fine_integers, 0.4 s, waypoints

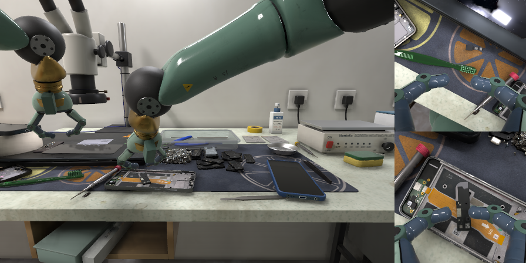R 483 110 780, 49 25 -83, 45 -89 0, 13, tips 0 -12 84, 0 12 85. L 496 267 835, 30 15 -94, 45 -89 0, 16, tips 0 14 84, 0 -14 85. Camera 133 2 929, 98 0 -22, 0 -100 0
48261,10965,77990,-28018,-6685,-8464,1309,0,-1241,8426,0,1158,8462,49606,26734,83486,-29377,-7044,-5133,1636,0,1373,8406,0,-1353,8498

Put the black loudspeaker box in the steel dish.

48306,10911,77598,-27995,-6773,-8503,1331,0,-1388,8426,0,1369,8467,49627,26616,83572,-29369,-7041,-5134,1648,0,1384,8409,0,-1361,8492
